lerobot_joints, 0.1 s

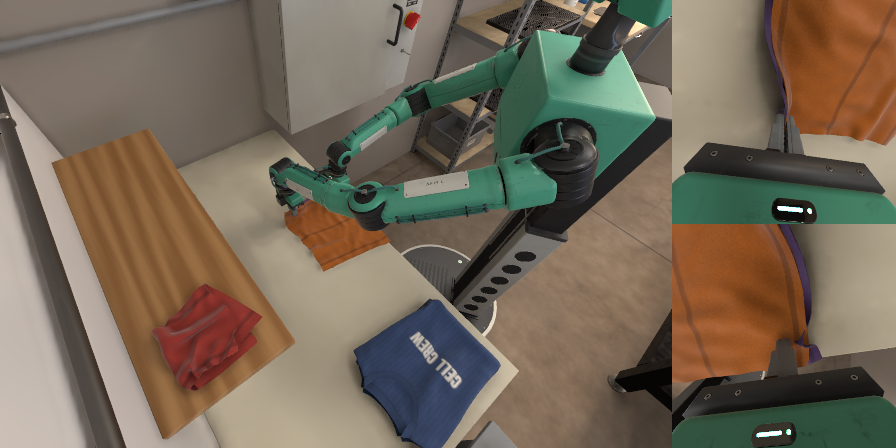R joints 51 11 -78 67 53 -74 0, 610 -2 798, 4 7 -100, 82 -57 -1, 0. L joints 64 12 -84 40 76 -75 -96, 720 157 830, -10 -1 -99, -82 57 8, 3. Torso joints 781. Base. Camera 405 824 1776, 13 -57 -81, -96 -29 5
{"right_j1.pos": 51.1, "right_j2.pos": 10.6, "right_j3.pos": -78.2, "right_j4.pos": 66.6, "right_j5.pos": 53.5, "right_j6.pos": -73.7, "right_j7.pos": 0.4, "right_grip.pos": 0, "left_j1.pos": 63.7, "left_j2.pos": 12.1, "left_j3.pos": -84.0, "left_j4.pos": 40.3, "left_j5.pos": 76.0, "left_j6.pos": -75.4, "left_j7.pos": -95.9, "left_grip.pos": 3, "t1.pos": 781.4, "forward.pos": 0.0, "left.pos": 0.0, "turn_left.pos": 0.0}

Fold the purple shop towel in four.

{"right_j1.pos": 51.0, "right_j2.pos": 10.5, "right_j3.pos": -78.2, "right_j4.pos": 66.1, "right_j5.pos": 53.4, "right_j6.pos": -73.4, "right_j7.pos": 0.2, "right_grip.pos": 0, "left_j1.pos": 63.7, "left_j2.pos": 12.0, "left_j3.pos": -84.0, "left_j4.pos": 40.2, "left_j5.pos": 76.0, "left_j6.pos": -75.4, "left_j7.pos": -95.9, "left_grip.pos": 0, "t1.pos": 781.4, "forward.pos": 0.2, "left.pos": -0.2, "turn_left.pos": 0.0}
